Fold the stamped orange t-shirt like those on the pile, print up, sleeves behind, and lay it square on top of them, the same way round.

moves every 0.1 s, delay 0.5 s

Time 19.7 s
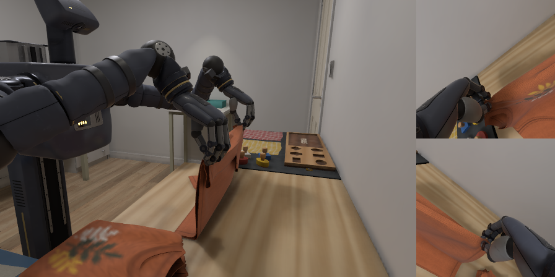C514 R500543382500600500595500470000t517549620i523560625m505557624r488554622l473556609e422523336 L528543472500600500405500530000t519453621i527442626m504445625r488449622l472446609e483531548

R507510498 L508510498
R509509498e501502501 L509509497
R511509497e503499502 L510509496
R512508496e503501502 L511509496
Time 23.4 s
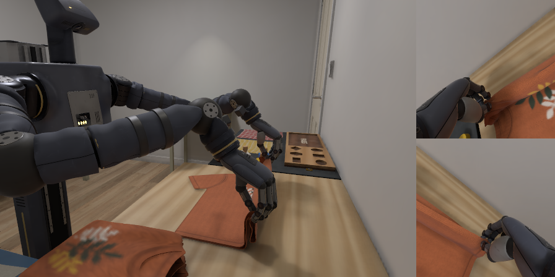C514 R524570375500600500595500470000t517549620i523560625m505557624r488554622l473556609e430534343 L552570464500600500405500530000t519453621i527442626m504445625r488449622l472446609e485541537

R511508497 L511508497
R511507496 L511507496
R511507497 L511506496
R511507497 L511506497
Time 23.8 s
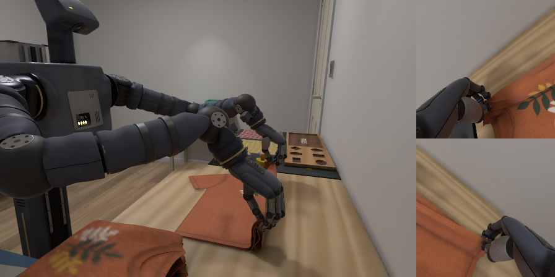C514 R528574373500600500595500470000t517549620i523560625m505557624r488554622l473556609e432535346 L556574463500600500405500530000t518453621i527442626m504445625r488449622l472446609e486542534

R511506497 L511506497
R510505497 L511505497
R510504497 L510504497
R509503497 L509504498
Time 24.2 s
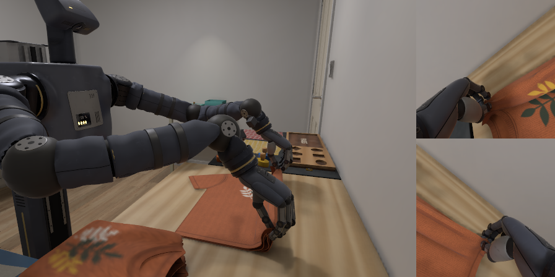C514 R533577372500600500595500470000t517549620i523560625m505557624r488554622l473556609e435536349 L561578461500600500405500530000t518453621i527442626m504445625r488449622l472446609e487543530

R508503497 L508504498
R507503498 L507503498
R505502499 L505502499
hold
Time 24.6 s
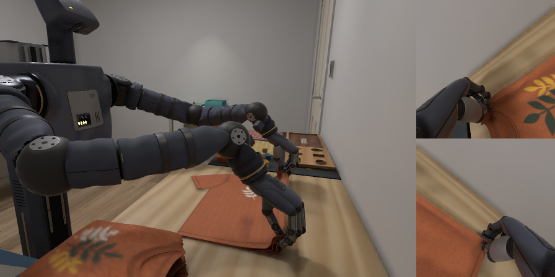C514 R537580370500600500595500470000t517549620i523560625m505557624r488554622l473556609e438536352 L566580459500600500405500530000t518453621i527442626m504445625r488449622l472446609e488543525

hold
R499499500 L499499500
hold
hold
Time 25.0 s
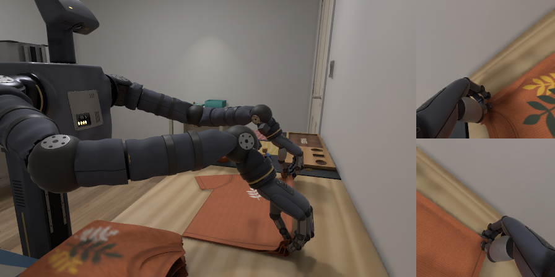C514 R541582369500600500595500470000t517549620i523560625m505557624r488554622l473556609e440536354 L569582459500600500405500530000t518453621i527442626m504445625r488449622l472446609e489542522

hold
R502500499t501515493i497485495m500495498 L502500499t501478488i493519492m500507497r500499500
R503500499t501511495i497487496m500496499 L503500499t499491496i494512496m500503499r499496500l500497500
R504499499t500506498i497490497m499497500r500501500l500501500 L504499499t497508501i496503498m500497500r499492500l500494500
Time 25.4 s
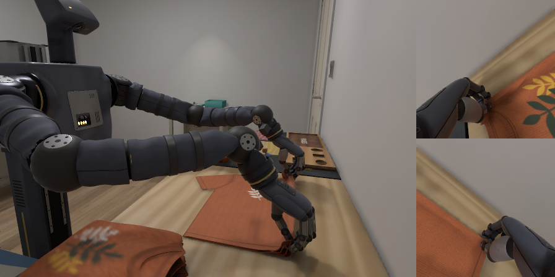C514 R541582369500600500595500470000t517549620i523560625m505557624r488554622l473556609e440536354 L569582459500600500405500530000t518453621i527442626m504445625r488449622l472446609e489542522

R504499499t499494501i498497498m499501500r500505500l499505500 L504499499t498513503i498500499m501496501r500492500l500493500
R504499499t499485503i499503499m500505500r500508500l499509500 L504499499t498518503i498496499m501492501r500491500l501493500
R504500499t500485504i500502500m500504501r500506500l500506500 L504500499t499514502i499495500r500495500l501495500
R504500499t500483503i500508501m500507501r500507500l500508500 L504499498t500510501i500494500m500494500r500494500l500493500
R504500499t500492501i500504501l500504500 L503499498t500503500i500497500m500497500r500497500l500495500
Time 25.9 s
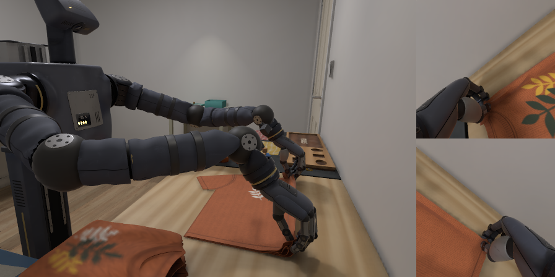C514 R542582369500600500595500470000t516548621i522559626m504557625r488554622l473556609e440536355 L570582458500600500405500530000t517454622i523441626m503444625r487446621l472444609e489542521

R503499499t500493500i500506500m500506500r500507500l500506500 L503500499t500503500i500495500m500496500r500494500l500493500
R503499499t500499500i500501500m500502500r500502500l500502500 L504500499m500497500r500496500l500496500
R504499499t500495500i500505500m500505500r500506500l500506500 L504500499t500504500i500494500m500495500r500494500l500494500
R504500499t500498500i500503500m500503500r500502500l500503500 L504499499i500497500m500497500r500497500l500497500
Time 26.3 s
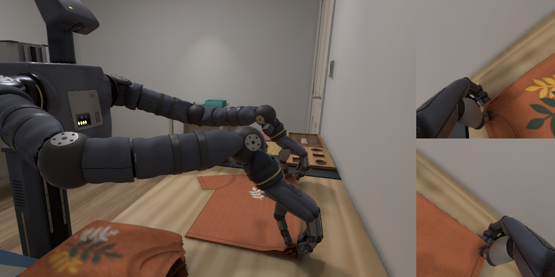C514 R544581368500600500595500470015t515532625i521562625m504562625r488562622l472564609e442536357 L572581458500600500405500530020t515472625i521437625m504436626r487437621l473436609e489541519

R504500499t500494500i500507500m500506500r500506500l500506500 L504499499t500505500i500495500m500495500r500495500l500495500
R504499499t500498500i500502500m500502500r500502500l500502500 L503499499t500503500i500497500m500497500r500497500l500497500
R504499499t500493500i500506500m500506500r500506500l500506500 L503500499t500506500i500494500m500494500r500494500l500494500
R503499499t500497500i500502500m500502500r500502500l500502500 L504500499t500503500i500497500m500497500r500497500l500497500
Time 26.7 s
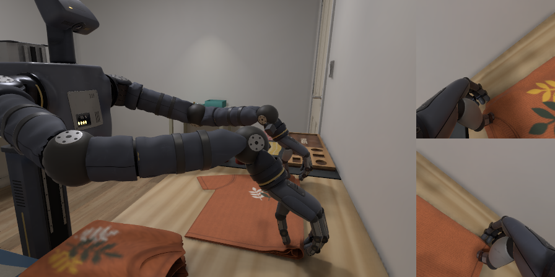C514 R545581368500600500595500470025t515526625i521567625m504567625r488568622l472570609e443535358 L574581457500600500405500530028t515474625i521432625m504432626r487431621l472429609e490541517

R503499499t500493500i500507500m500507500r500507500l500507500 L504499499t500506500i500494500m500494500r500494500l500494500
R504499499t500498500i500502500m500502500r500502500l500502500 L504499499t500503500i500498500m500497500r500498500l500498500
R504500499t500493500i500506500m500507500r500507500l501506500 L503500498t501506500i500494500m500494500r500494500l500494500
R504500499t500498500i500502500m500502500r500502500l500502500 L503500499t501503500i500498500m500498500r500498500l500498500
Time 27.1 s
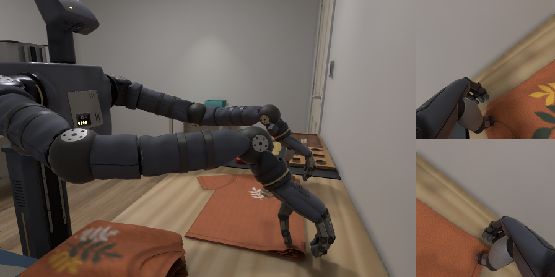C514 R547581367500600500595500470035t515522625i521572626m504572626r488573622l472575609e444535360 L575581457500600500405500530037t515479625i521427625m504427626r487426622l472424609e490540515

R504500498t500493500i500507500m500507500r500507500l500507500 L504499499t500507500i500494500m500494500r500494500l500496500
R503499499l500504500 L504498499t500505500l500496500
R502495500l500504500 L502495499
R501490500 L500490500
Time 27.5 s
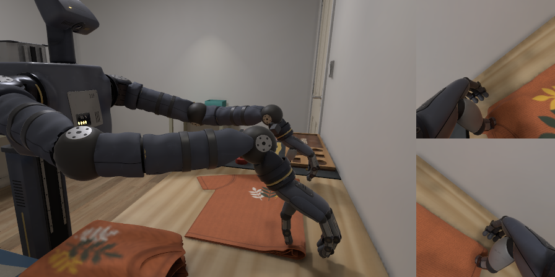C514 R549581367500600500595500470046t515516625i521578626m504578626r488578622l472580610e446534362 L577581456500600500405500530048t515484625i521422625m504421626r487421622l472419610e490539513

R500485500e500490497 L500486500
R499482500 L500483501
R499480500 L500479500
R499480500 L500479500
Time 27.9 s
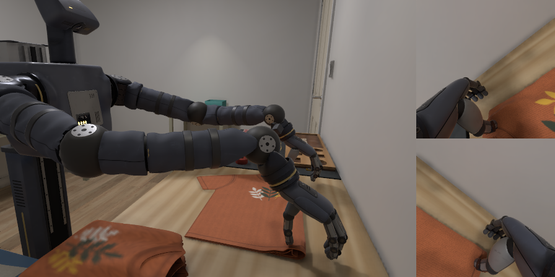C514 R550580366500600500595500470059t515510625i521584626m504584626r488584622l472587610e447533363 L578580455500600500405500530059t515490625i521416625m504416626r487416622l472413609e491538511

R500486500 L499487500e502492502
Le501495503
L500499500
hold
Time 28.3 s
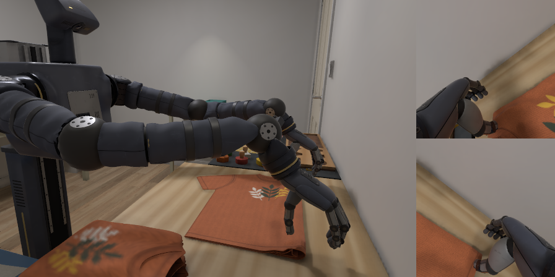C514 R550573366500600500595500470060t515510625i521584626m504584626r488585622l472587610e447529362 L579573456500600500405500530060t515491625i521416625m504416626r487415622l472413610e491535511

R499500500 L499500500
R492500502 L492500502
R485500504 L486500504
R481500505 L481500506
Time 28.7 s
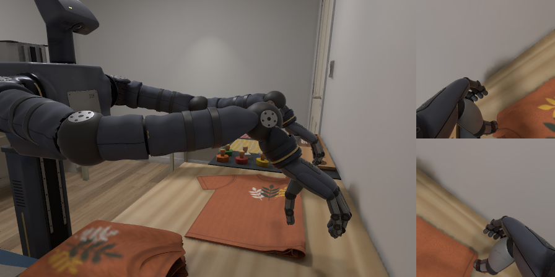C514 R550570366500600500595500470060t515510625i521584626m504584626r488585622l472587610e447528362 L578570456500600500405500530060t515491625i521416625m504416626r487415622l472413610e492532512

R479501506 L479500506
R477501507 L477502506
R477501508 L476501506
R476501508e485502483 L475501507
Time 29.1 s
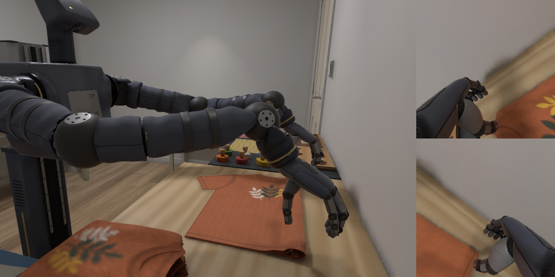C514 R547570367500600499595499470060t515510625i521584626m504584626r488585622l472587610e445529359 L575570456500600500405500530060t515491625i521416625m504416626r487415622l472413610e491534516

R474501507 L474502507
R474502508 L474502507
R474503508 L474502507
R474503508 L474503507
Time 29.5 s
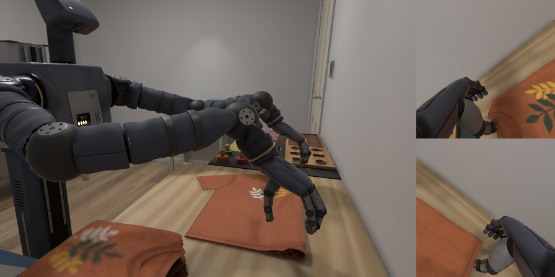C514 R538570370501600499595499470060t515510625i521584626m504584626r488585622l472587610e438532351 L566570459501600500405501530060t515491625i521416625m504416626r487415622l472413610e489538526

R474504508500500500500 L474505507500500500500e492502520
R474506508 L474506507
R474509508 L474508507
R476511508 L476511507
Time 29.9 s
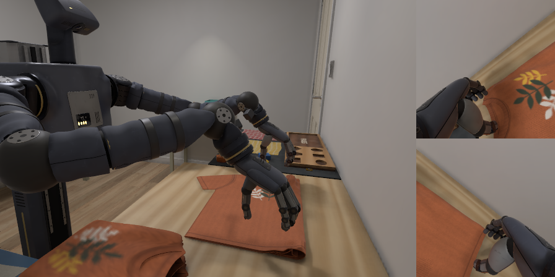C514 R527571374501600499595499470060t515510625i521584626m504584626r488585622l472587610e431533344 L555571462501600500405501530060t515491625i521416625m504416626r487415622l472413610e486541535

R478513507e487504492 L479513506
R483514505 L483514505
R488514504 L487514503
R491516502 L491516502
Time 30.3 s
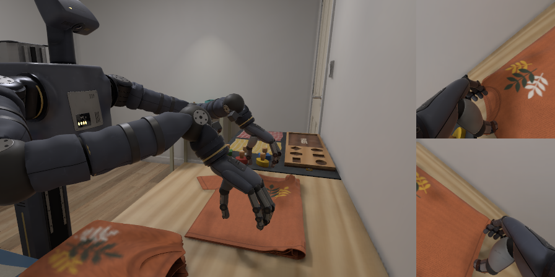C514 R516573378501600499595499470060t515510625i521584626m504584626r488585622l472587610e425536340 L543574466502600500405502530060t515491625i521416625m504416626r487415622l472413610e482543543

R495516502 L495515501
R497512501 L498512501
R499507501 L499508501
R500505500 L499505500
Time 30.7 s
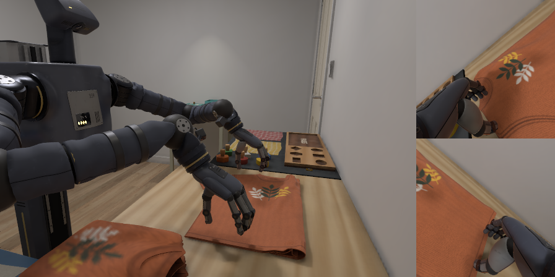C514 R508579380501600499595499470060t515510625i521584626m504584626r488585622l472587610e420538338 L536579468501600500405501530060t515491625i521416625m504416626r487415622l472413610e479546548

L500503500
R500502500
L500502500
hold
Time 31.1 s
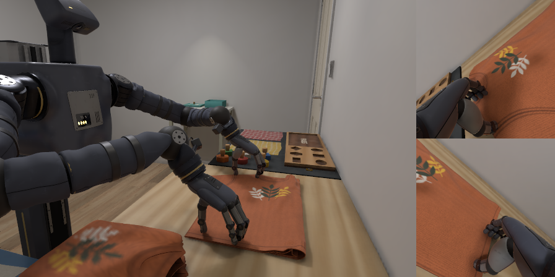C514 R506585381501600499595499470060t515510625i521584626m504584626r488585622l472587610e419541338 L534585469501600500405501530060t515491625i521416625m504416626r487415622l472413610e477548549

hold
R501502500t501503500i500499500m500499500r500494500l500494500 L501502500t500497500i500502500m500501500r500506500l500507500
R502502499t501512499i500494500m500496499 L502502499t500491499i500505500m500503499
R503502499t502524497i500488499m500493499 L503502499t501481498i500509500m500505499
R503502499t503535491i499481497m500489498r500497500l500497499 L503502499t502472495i500514499m500508499r500503500
R503502499t502530492i499482497m500488499r500494500l500494500 L502502499t502471493i500517498m500510499r500504500l500503500
Rt501513496m500490499r500490500l500491500 L502502499t501481495m500510499r500507500l500507500
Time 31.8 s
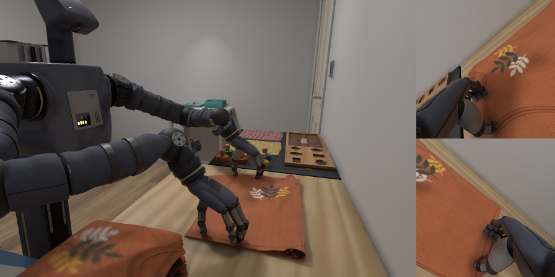C514 R506585381501600499595499470060t515509625i521584626m504584625r488585622l472587610e419541338 L534585469501600500405501530060t515491625i521416625m504416626r487416622l472413610e477548549

R502500500t499497502i500496500r500489500l500490500 Lt500496500m500507500r500509500l500509500
R502500499t499492504m500496501r500491500l500492500 L502501500t499504503i500503500m500504501r500508500l500508500
R502500499t499490504i501502501m500500501r500497500l500497500 L502501500t499509504i500499501m500501501r500504500l500503500
R502500499t499487504i501506502m500502502r500502500l500502500 L502501499t499513503i500495501m500499501r500499500l500499500
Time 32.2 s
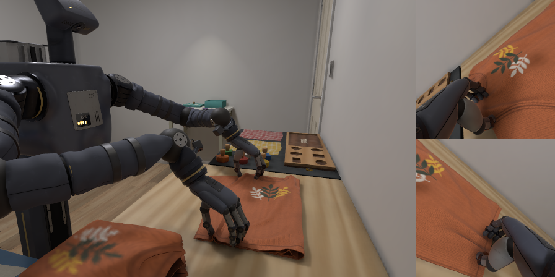C514 R507585380501600500595499470021t517536620i521570624m504575624r488578622l472580609e419541338 L536585468501600500405501530030t516469622i521426625m504422624r487422622l472420610e477548549

R503500499t499485503i501508502m500505501r500506500l500505500 L502501499t499515503i500493501m500497501r500496500l500496500
R503501499t499490502i500505501m500502501r500503500l500503500 L503501500t499510502i500495501m500499501r500499500l500499500
Rt499493502i500503501m500501501 L503501500t499506501i500497501
R502502500t500499501i500499501m500498501r500497500l500497500 L503502500t500501501i500501501m500502501r500503500l500503500
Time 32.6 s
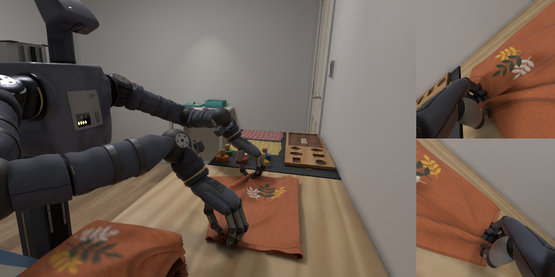C514 R508585380501600499595499470011t516538620i520563623m504567624r488566622l472569609e420541338 L536585468501600500405501530012t516461621i521436624m504431624r487431622l472430610e478548548

R503502499t500506499i500497500m500499500r500494500l500494500 L503502500t500494499i500501500m500501500r500505500l500505500
Rt501516496i500492498m500497499r500494500l501494500 L503502500t501484496i500506498m500503499
R503502499t502525493i500488497m500494498r500495500l501495500 L503502499t502473492i500512497m500506498r500504500l501504500
Rt502524492i499488496m500494498 Lt503472489i499514496m500507498
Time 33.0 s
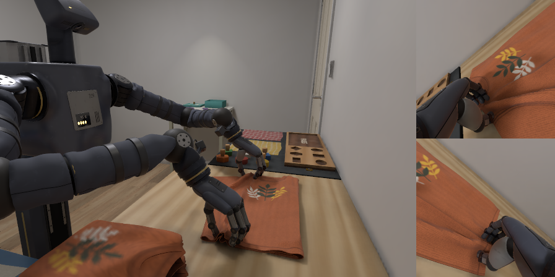C514 R509585380501600499595499470028t515526624i521569625m504570625r488571622l472573609e420541339 L537585468501600500405501530029t515474624i521431625m504430625r487429622l472427610e478548548

R502501500t502520491i499488496m500493498r500498500l500498500 L502501500t503479490i499512496m500507498r500502500l500502500
R502500500t502516492i499489496m500494498r500497500l500497500 L502500500t502483492i499512496m500506498r500503500l500503500
R502500500t502515493 L503500499r500503500l500503500
R503500499t502517492i500487496m501495499r500497500l500497500 Lt503483492i500513496m500506499r500503500l500503500
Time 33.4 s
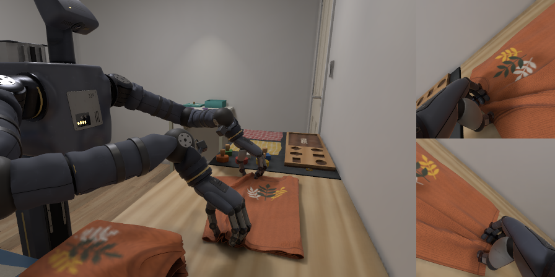C514 R510585379501600499595499470016t515534622i521564624m504567625r488565622l472567609e421541339 L538585467501600500405501530017t516466622i521435624m504434624r487434622l472432610e478548547

R503500499t503519491i500485495m501494499 L502500499t503482491i500514496m500507499r500503500l500503500
R502500499r500498500l500498500 L502501499t503481490i500515495m500507498r500503500
R502501499t502520490i499484494m500493498r500498500l500498500 L503501499i500516495m500507498l500502500
R502501499t502521489i499483494r500497500l500497500 Lt503479490m501507498r500502500l500502500
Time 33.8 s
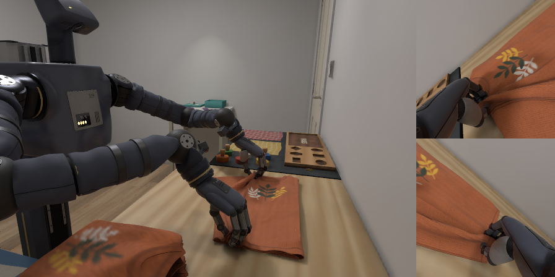C514 R511585379501600499595499470001t516545620i520560624m504561623r488562622l473564609e421541339 L539585467501600500405501530002t516455619i520439623m504438623r487437622l472435610e479548546

R502501500 L502501500
Rm500493497 Lt502478489i499516494m501508497r500502500l500502500
Rt502521490m500493498r500499500l500499500 Lt502479489r500503500l500502500
Ri499483494 Li498517494
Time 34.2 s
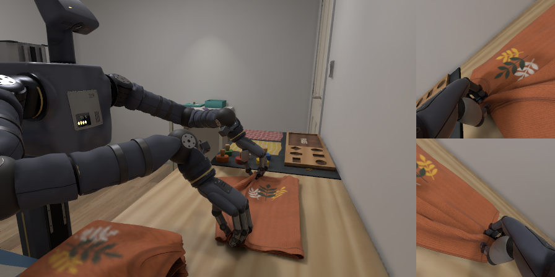C514 R512585379501600499595499470000t517545620i521561624m505560624r488559622l473561609e422541339 L540585467501600500405501530001t516455620i521439624m504440624r487441622l472439610e479548546

Rt503522488i499482493r500499500 Lt502478488i498518493
Rt503523488i499481493m501492497r500498500l500499500
Rl500498500 Lt503477488m500508496
hold
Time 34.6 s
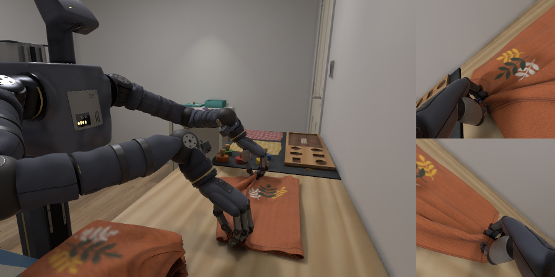C514 R512585379501600499595499470000t517545621i521560625m504559624r488556622l473558609e422541340 L540585467501600500405501530000t517455621i521439625m505440625r487443622l472442610e479548546

Rt502524487i498481492m500492496
Lm500509497l500501500
hold
hold
R500501499500500500500 Li500519493r500501499
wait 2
Lt503476488r500501500
hold
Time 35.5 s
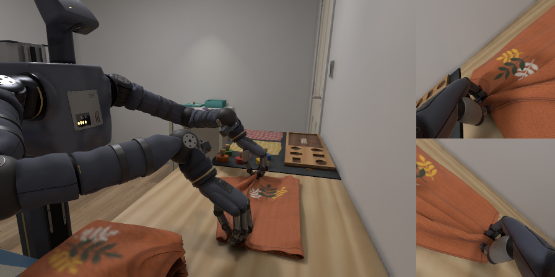C514 R512585379501600500595499470000t516545621i520560625m504558624r488554622l472556609e422541340 L540585467501600500405501530000t516455621i520439625m504441625r487444622l472443610e479548546

R501500499 L501500500m500509496l500501500
R502496499 L502497500t503476487i501520493r500502500
R503493499 L503493500i501520492m501510496
R504490499 L504490500t503475487
R504489498 L504490500
R505489498500500501500 L505490499500500501500i499520492l500501500
R507490498 L506489498t503475486
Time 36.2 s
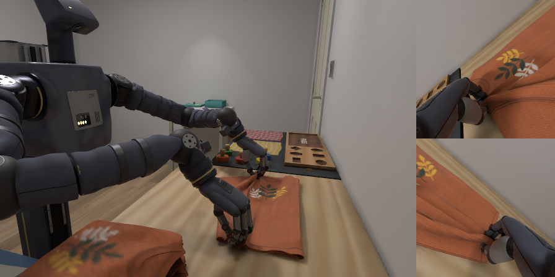C514 R513585379501600499595499470000t516545621i520560625m504558624r488554622l472556609e422541340 L541585467501600500405501530000t516455621i519439625m503441625r487445622l472444610e479548545

R508490498e505492501 L507489498m500511495
R508489498 L508490497
R509489497 L510489497
R511490497 L511489497
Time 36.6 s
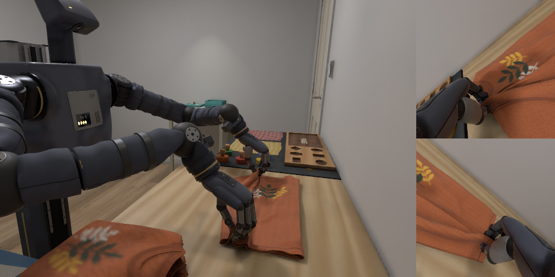C514 R514580378501600499595499470000t516545621i520560625m504558624r488554622l472556609e424539340 L542581466500600500405500530000t517455622i521439626m505441626r487446622l472444610e481546544

R512490496 L511490497
R511489497 L511489496
R511488497 L512489497
R511488496 L512488497
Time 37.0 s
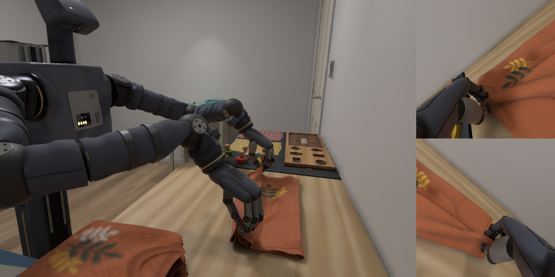C514 R518576377500600500595500470000t516545621i520560625m504558624r488554622l472556609e426536341 L546576465500600500405500530000t517455622i522439626m504441626r487446622l472445610e483544541

R512488496 L511488496
R512488497 L512488496
R511488497 L512488497
R511489497 L511488497
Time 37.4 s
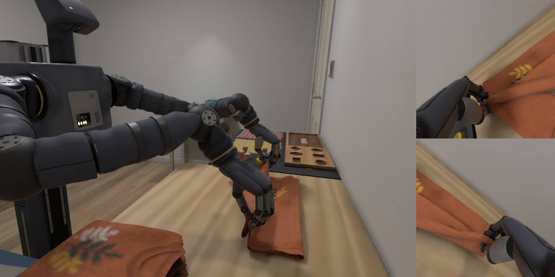C514 R523571375500600500595500470000t516545621i520560625m504558624r488554622l472556609e430534343 L551571464500600500405500530000t517455622i522439626m504441626r487446622l472445610e485542537

R511488496 L511488497e505490492
R511488496 L511489496e505489492
R511488497 L511488497500500499500
R511488497 L511488497
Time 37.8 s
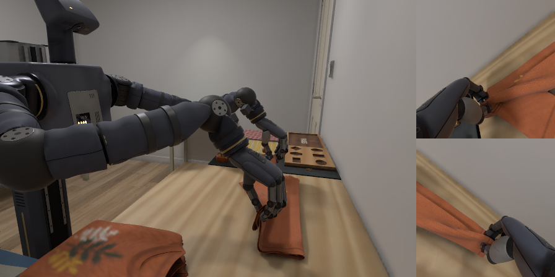C514 R528566374500600500595500470000t516545621i520560625m504558624r488554622l472556609e433531345 L556566462500600500405500530000t517455622i522439626m504441626r487446622l472445610e487539533

R511489497 L511489497
R511489497 L511489497
R510489497 L510489497
R509489497 L509489497
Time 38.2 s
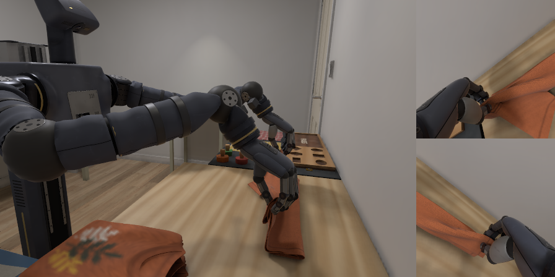C514 R533561372500600500595500470000t516545621i520560625m504558624r488554622l472556609e436528348 L561561460500600500405500530000t517455622i522439626m504441626r487446622l472445610e489535529

R509489497 L509489497
R509489498 L509489497
R508490497 L508490498
R508491497 L508491498
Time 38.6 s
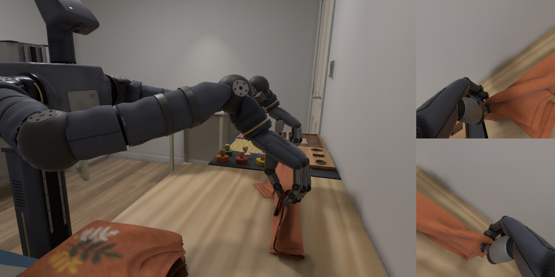C514 R538557371500600500595500470000t516545621i520560625m504558624r488554622l472556609e440525351 L566557459500600500405501530000t517455622i522439626m504441626r487446622l472445610e491531525

R508491498 L508491498
R507492498 L507492498
R506492499 L506492498
R505494499 L505493499
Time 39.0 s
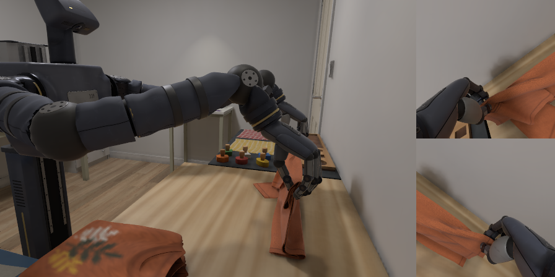C514 R542552369500600500595500470000t516545621i520560625m504558624r488554622l472556609e443522354 L569552458500600500405500530000t517455622i522439626m504441626r487446622l472445610e492528520

R502497499
hold
hold
hold
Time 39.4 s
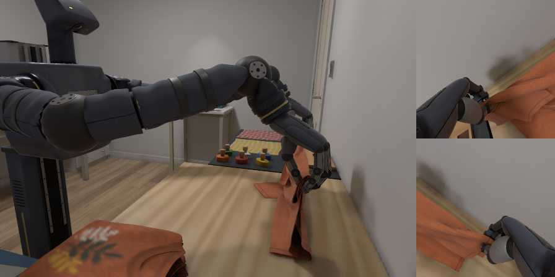C514 R545549368500600500595500470000t516545621i520560625m504558624r488554622l472556609e445520358 L573549457500600500405501530000t517455622i522439626m504441626r487446622l472445610e493525517

hold
hold
hold
hold
